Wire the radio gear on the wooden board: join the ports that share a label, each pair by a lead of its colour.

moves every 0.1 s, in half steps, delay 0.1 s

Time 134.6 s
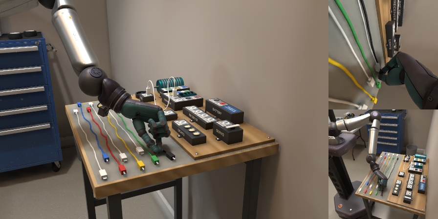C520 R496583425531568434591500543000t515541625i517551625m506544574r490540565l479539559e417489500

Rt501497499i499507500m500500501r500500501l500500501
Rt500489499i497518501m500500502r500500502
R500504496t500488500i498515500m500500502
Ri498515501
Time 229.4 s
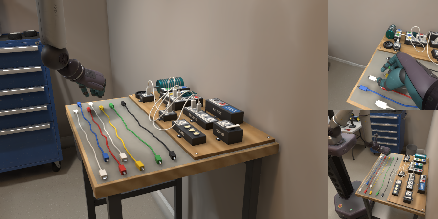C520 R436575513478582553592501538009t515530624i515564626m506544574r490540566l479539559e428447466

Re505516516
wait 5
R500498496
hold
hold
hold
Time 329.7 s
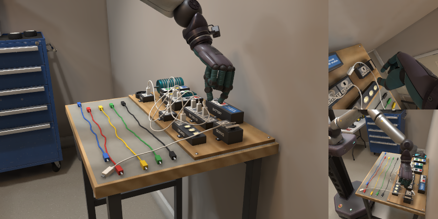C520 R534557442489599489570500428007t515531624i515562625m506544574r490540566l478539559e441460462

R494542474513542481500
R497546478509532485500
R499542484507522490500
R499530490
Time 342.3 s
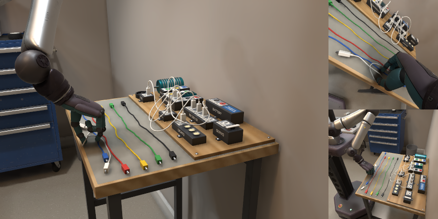C520 R451582440500600500592500539010t515529624i515564625m506543574r490541564l478539559e425472490

R495466510506498502500i500499500
R491458519516492507500r500499501e497452476
R488462527527488512500e516454461
R488470531535484518500e533468452
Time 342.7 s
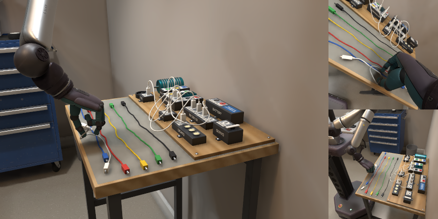C520 R450578442498600504591500541009t515530624i515564625m506544574r490541566l478539559e423467489

R488478535539484520500
R488484533539482522500
R486488535539482522500
R486492535537482522500
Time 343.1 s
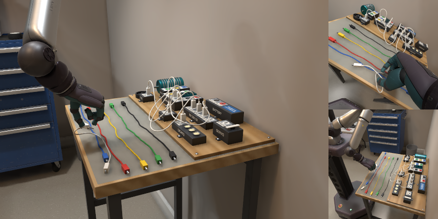C520 R448574449486596524587500549009t515530624i515564625m506544574r490540566l478539559e429462481

R486494535538482524500
R486500539538482524500
R486506539536484526500e540534471
R488518535527486520500
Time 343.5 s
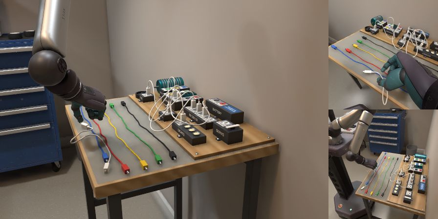C520 R445573457469585543581500559009t515530624i515564625m506544574r490540566l478539559e437465472

R490526527519490515500
R493522516
hold
R498504500
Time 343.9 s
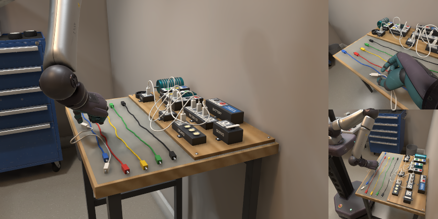C520 R443576461461579548578501562009t515530624i515564625m506544574r490540566l478539559e441470471

hold
hold
R498504504506490496500
R497508510511480491500
R497510514515470489500
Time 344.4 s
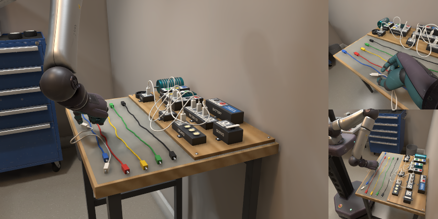C520 R443577461461579548578500563009t515530624i515564625m506544574r490540566l478539559e441471471

R497510514517468487500
R497510514517466489500
R497512514517468489500
R495520514514476493500
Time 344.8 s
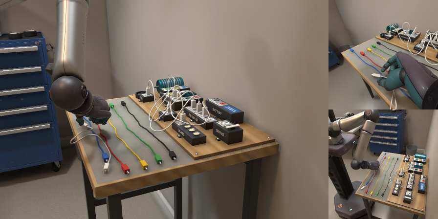C520 R443578463458577548565489575009t515530624i515564625m506544574r490540566l478539559e444475469

R491524513
R491524509
R494520504e502522506
hold
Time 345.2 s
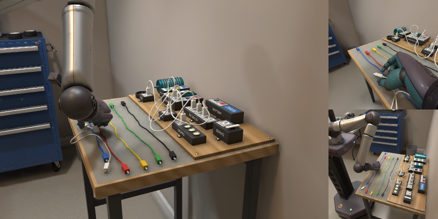C520 R442582466455576548557483580009t515530624i515564625m506544574r490540566l478539559e446480469

hold
R498504500
Rt498503500i500496500
hold
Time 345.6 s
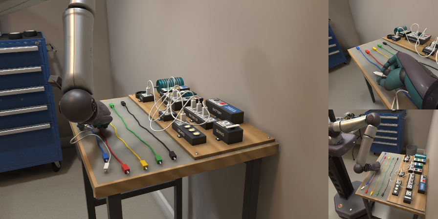C520 R442583466455575548557483580008t517531624i515563625m506544574r490540566l478539559e446482470

Rt498503500i500496500
Rt498504500i500496500
Rt498504500i500496500
Rt498504500i501495500
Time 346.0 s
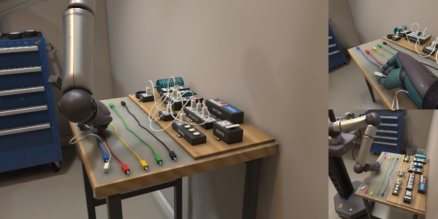C520 R442583466455575548557483581003t517533624i516558626m506544574r490540566l478539559e446482470

Rt498501500i500499500
Rt499509497i502491497m500500499r500500499
Rt500517494i503483493m500500497r500500497l501500498
Rt500523491i504478490
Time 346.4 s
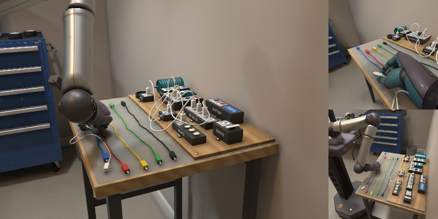C520 R442583466455575548557483580000t517535624i516556626m506544574r490540565l478539559e446482470

Rm500500497r500500497l501500497
Rm500500497r500500497
Rm500500497l500500498
Ri504478490m500500497r500500497l500500498
hold
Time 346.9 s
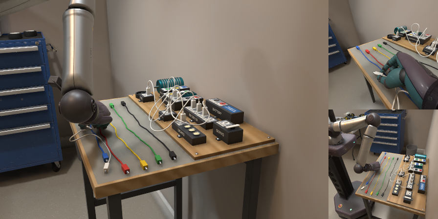C520 R442584466455576548557483580000t518537624i516556625m506544569r490540561l479540555e446482470

Rm500500497r500501497l500501498
Rt500518493i503480491m500500497l500501498
R500492500t500520492i503478490m500500497r500501498l500501498
R502476498t499514495i502485494m500500497r500501498l500501498
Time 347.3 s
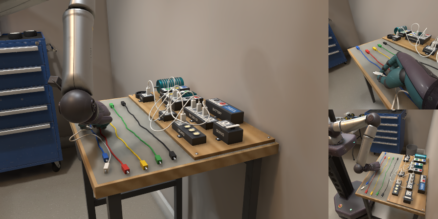C520 R442584466455576548557483580000t518537624i517556625m507544566r490541558l478540553e446482470

R514454497496498494500t498508498i501490497m500501498
R532430494491492487500t499508497r500501499l500501499
R554418491483486479500r500502499
R573416489478482471500e446418527
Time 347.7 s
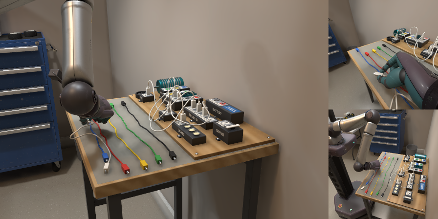C520 R444578466457578546556483581000t516536624i516556626m507545563r490542556l478542551e443476470

R585424487476480467500e447432525
R591436486476478463500e455450523
R591446486478476463500e463464518
R589454487480476461500
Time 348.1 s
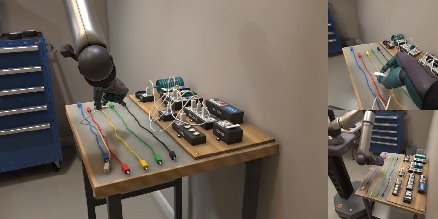C520 R457566463467589531544485589000t516536624i516556626m507545563r490543555l478542551e435464475

R587460485481476459500
R583466485481476459500
R581468485483476459500t501509498i502490496
R579472489485476459500
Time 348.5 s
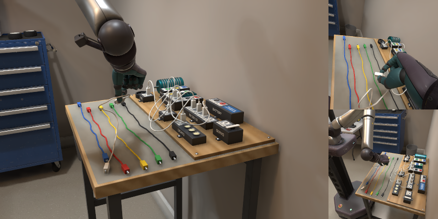C520 R472560461484597517528488595000t516536624i516556626m507545563r490543555l478542551e431460476

R579474489487476457500
R579476489489476457500
R579478489491476456500e508508500
R580478491493476456500e512512497
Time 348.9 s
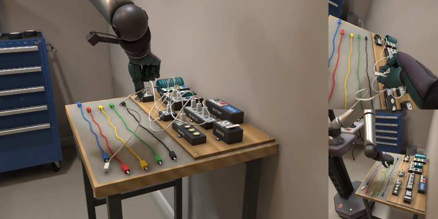C520 R486555459505599509512491599000t517536624i516556625m507545563r490543555l478542551e430459476

R580482493493474456500
R582484495495474456500
R584488497497474456500
R586492499499474458500
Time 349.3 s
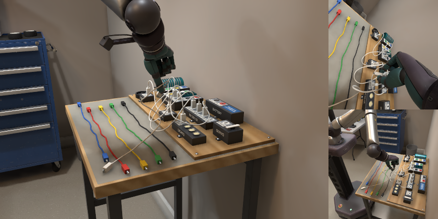C520 R500552458528596507496494600000t517536624i516556625m507545563r490543555l478542551e433461476

R588500503501474458500
R591510506503474458500t499510497
R591526512505474456500
R591546514507474457500t499511496i501488496
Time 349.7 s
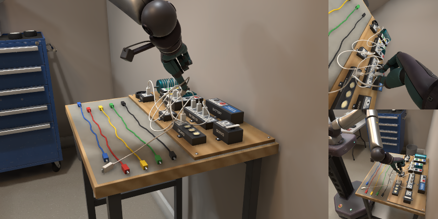C520 R518552459550585514478497598000t517536624i516556625m507545563r490543555l478542551e440467470

R583562515508476459500t500514496i502486495e554582465
R569572514508478465500t500516495i503484494
R551572513506482474500t501518493i504481492
R535562510505490484500t501520492i504478491
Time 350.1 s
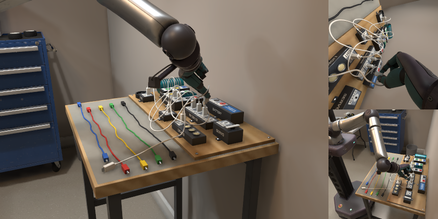C520 R532561462565572525465500594000t516537624i517556626m507545563r490543555l478542551e448480465

R518544505t501522491i501476489
R504524500502498496500t502515495i497483493
R492510496t502509497i500488495
R488504493
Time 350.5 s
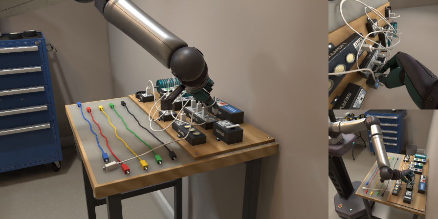C520 R535568463567568528461500592000t514538624i517556626m507545563r490543555l478542551e450485463

R486502495
Ri502488496
hold
hold
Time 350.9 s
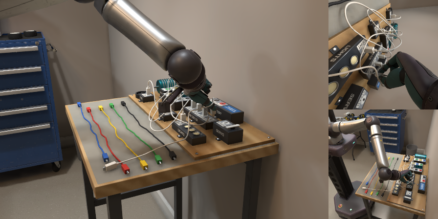C520 R534569462568568528461500592000t514536624i516556626m507545563r490543555l478542551e450484463

R498498498
hold
R498498498502502500500
R498502496510502499500
R498506496518504499500
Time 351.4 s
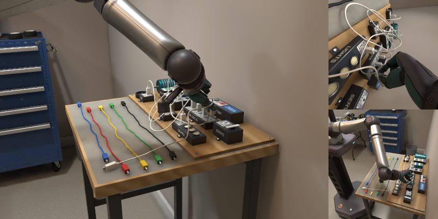C520 R534569462568568528462500592000t514536624i516556626m507545563r490543555l478542551e450484463

R498510494524506501500
R496510496526506500500
R496506496520506501500
hold
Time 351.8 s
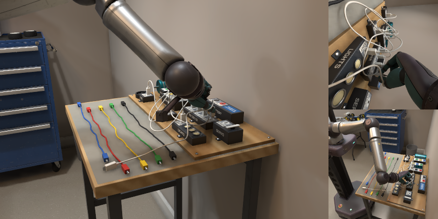C520 R533570462568564535464488593000t514536624i516556626m507545563r490543555l478542551e452486459

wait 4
R498498500
hold
hold
R498502502498500498500
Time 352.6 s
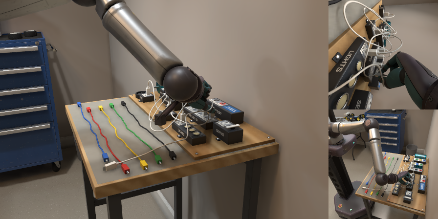C520 R533571462569563536466485593000t514536624i516556626m507545563r490543555l478542551e452487458

R496506502496500498500
R496508502
R496508500
hold
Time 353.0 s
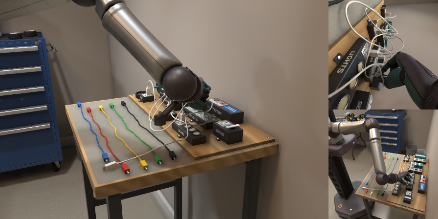C520 R533572462569563535465487593000t514536624i516556626m507545563r490543555l478542551e452487459

Rt502512496i502486495
Rt503514495i503484494
Rt503516495i503482493
Rt503518494i503480492
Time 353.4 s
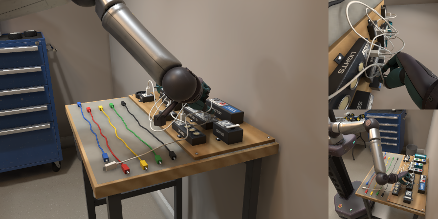C520 R533572462569563535465487593000t514537624i516556626m507545563r490543555l478542551e452487459

Rt503520493i504478491
R498500498t504522491i505476489
R498498500
R498496498500504500500
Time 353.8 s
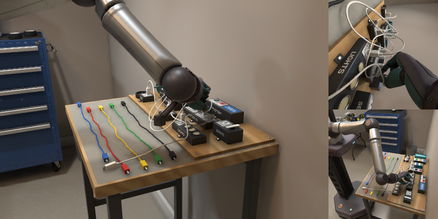C520 R533572462569563535465487593000t513538624i516556626m507545563r490543555l478542551e452487459

R496496496504512502500
R496496496506516502500t504519493i504479491
Rt503512496i503486495
R496498498502506500500t502510497i502488496
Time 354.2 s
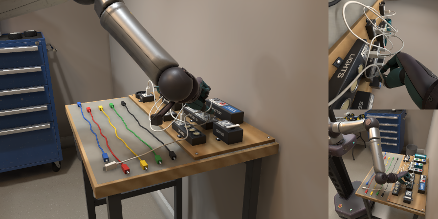C520 R533571462571563532471485595000t514537624i516556626m507545563r490543555l478542551e452486459

hold
hold
hold
hold
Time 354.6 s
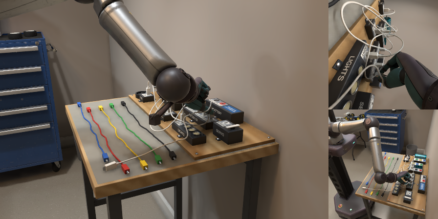C520 R532571462571563531473484595000t514536624i516556626m507545563r490543555l478542551e451485460

R500498498
R500500498
hold
R498504498
R498504498
hold
Rt502512496i502486495
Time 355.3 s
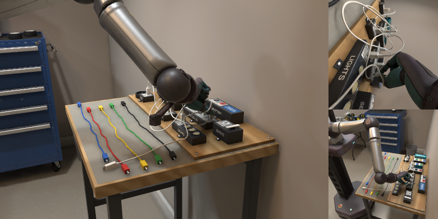C520 R533572461571563531473484595000t514537624i516557626m507545563r490543555l478542551e452485459

Rt502514495i503484494
Rt503517494i504482493
Rt503519493i504479491
Rt503520492i502477490
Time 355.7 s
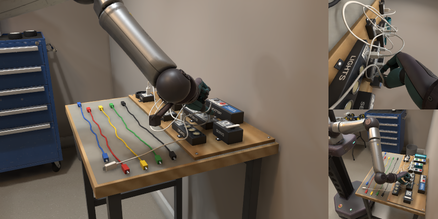C520 R532572461571563531472484595000t514537624i518557626m507545563r490543555l478542551e452485459

Rt504518493i501480491
Rt504512497i502486495
Rt504510497i502488496
hold
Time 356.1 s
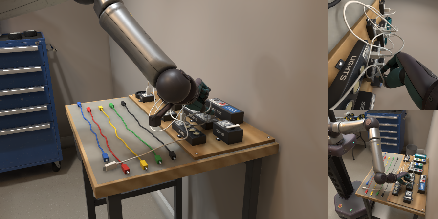C520 R532572461571563531473484595000t512537624i516556626m507545563r490543555l478542551e452485459

R498498498t503513496i501485495
R498494498t503511497i501487496
R496494498
Ri502487495
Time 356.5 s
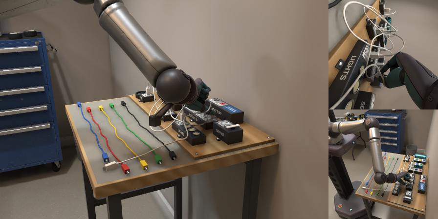C520 R532572461571563531473484595000t513537624i516556626m507545563r490543555l478542551e452485459

R494496500t503512496
hold
hold
hold
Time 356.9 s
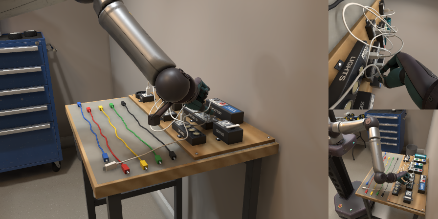C520 R532571461571563531473484595000t513536624i516556626m507545563r490543555l478542551e451485460

hold
R500498498
hold
R500500498
R498502498
R498502498
R498504498
hold
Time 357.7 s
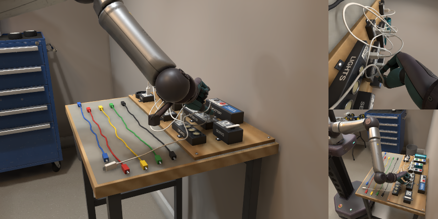C520 R532572461571563531473484595000t513536624i516556626m507545563r490543555l478542551e451485460

hold
Rt503514496i502486495
Rt504516495i503483494
Rt504518494i503481493
